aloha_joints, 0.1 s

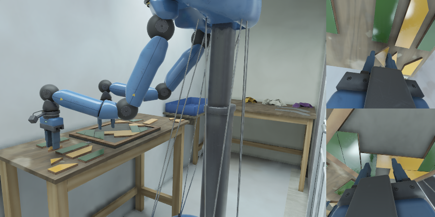R joints -42 30 72 0 -101 70, 478 138 45, 0 0 -100, -47 -88 0, 62. L joints 37 17 92 0 -108 -127, 445 488 43, 1 0 -100, -100 0 -1, 33. Torso joints 746. Base. Camera -450 1064 388, 51 -84 -18, -85 -52 2
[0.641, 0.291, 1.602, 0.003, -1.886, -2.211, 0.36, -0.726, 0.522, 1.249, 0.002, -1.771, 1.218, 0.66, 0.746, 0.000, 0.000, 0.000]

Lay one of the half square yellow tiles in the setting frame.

[0.562, 0.184, 1.765, 0.004, -1.945, -2.131, 0.25, -0.632, 0.397, 1.458, 0.001, -1.857, 0.758, 0.66, 0.746, 0.000, 0.000, 0.000]
